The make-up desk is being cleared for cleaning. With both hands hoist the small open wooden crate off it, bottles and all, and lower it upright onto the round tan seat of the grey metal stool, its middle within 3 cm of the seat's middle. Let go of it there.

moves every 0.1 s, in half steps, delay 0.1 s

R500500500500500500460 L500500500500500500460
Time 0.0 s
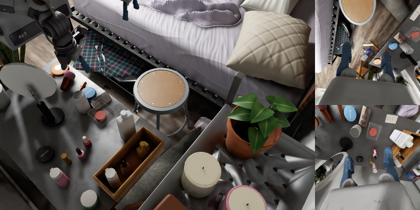C556 R430658396502600502598498481072e372581389 L474655471500600500453500412072e457587524

R505504495500506498460 L505504493498502500460
R510508488503514494460 L514508480496502497460
R518516477506524491460 L522514465495504495460
R524522466508532487461 L529520450493506493466
R528528458510538488500 L534524443491506492500
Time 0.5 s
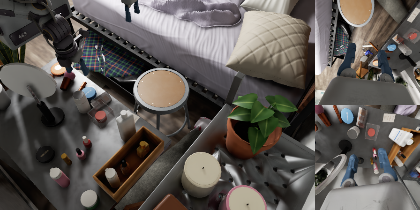C556 R432660393507600504595495470039e372583385 L477657466502600497451499413042e458587520

R530530456511542486500 L535528439489506492500
R530530456511542486500 L535528437487506492500
R530530456511542486500 L534528435487506492500
R528530456509542485500 L532528434488504490500
R530530455509542483500 L532528434488504490500
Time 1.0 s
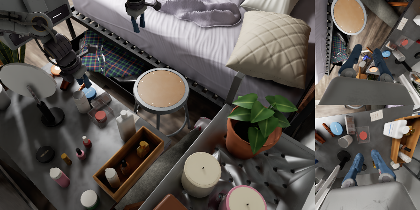C556 R438666385517598508582490444018e372589378 L484662455506599491448495415026e462589513

R530530455509542483500 L529530436488504490500
R530530455511542484500 L527530436488504490500
R530528455511544484500 L528530434488504490500
R530528455511544484500 L526530433488504490500
R530528455509542483500 L526530433488504490500
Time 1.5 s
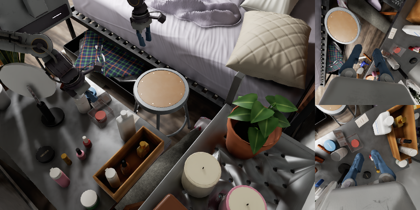C556 R445672375530595508560487421018e372596371 L490669441513598483445492417026e466592503

R528528454509542483500 L524528433486502489500
R528528456509542483500 L524528433486502489500
R528528454511542484500 L524530433486502489500
R528530454511542484500 L524530433488504488500
R528528454511542484500 L524530433488504488500
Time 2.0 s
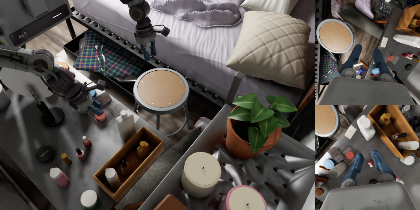C556 R451678365543590503531489406018e372604366 L495675427519595474443489419026e468596493

R526528454509542483500 L524530433488502488500
R526528456509542483500 L522530433486502489500
R526528456509542483500 L524530433486502489500
R526528456511542486500 L524530433486504489500
R526530456511542486500 L524532433486504487500
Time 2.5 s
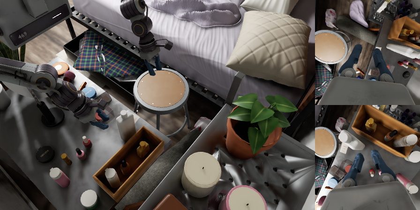C556 R457685356552585495500494400018e373612363 L500682412526590465440487421026e469603482

R526530454509542483500 L524532433486502487500
R524530455509544483500 L522532433486502487500
R524528457509544483500 L522530433486502487500
R521528461509540483500 L521528439486504489500
R520524465507534485500 L518526444488504490500
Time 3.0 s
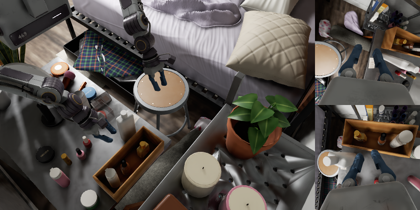C556 R462691346558580484468504405018e376621362 L505688398532584457437485424026e469612472

R517520473506528487500 L514522456489502492500
R512514478504522490500 L510516465491502492500
R507510485503516492500 L506510477
L504506489497500495500
R502502498 L501502494
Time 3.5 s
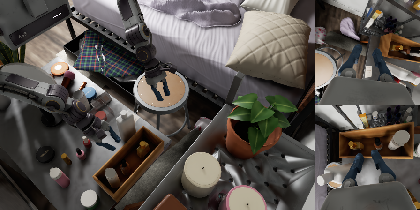C556 R465695341560576476452511413018e378626363 L508692390535580451435483426026e467620466

L500500498
hold
hold
B501499498
B505490489
B511477476
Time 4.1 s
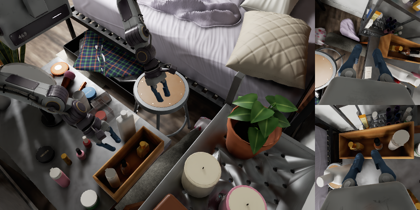C556 R464695340561576476451511413018e378627362 L508693389536579451435484426026e467620465

B515466466
B516466465
B511477475
hold
hold
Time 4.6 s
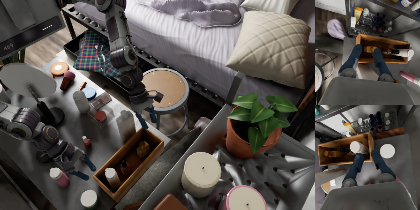C556 R446695315558576469443511419018e363627347 L494692359531579447428483433026e462620441

hold
hold
hold
hold
hold
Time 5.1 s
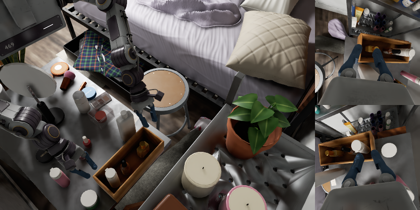C556 R447695317558576470443511418018e363627348 L495692361531579447428483433026e462620441

hold
R505524495 L508524491
R512550490 L517552487
R519576485500502500500 L519580485500502500500
R522584481 L517594487
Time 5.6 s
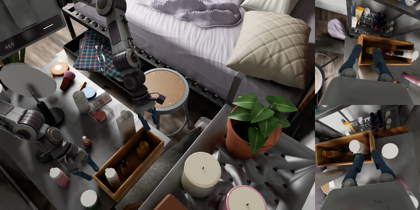C556 R449702315558576470443511419018e366632349 L497699359531579447428483433026e461627438

R522580481500502500500 L512590492
R519568483500502500500 L505578495
R515550486 L502558498
R512536490 L500542500
R509522493 L502526500
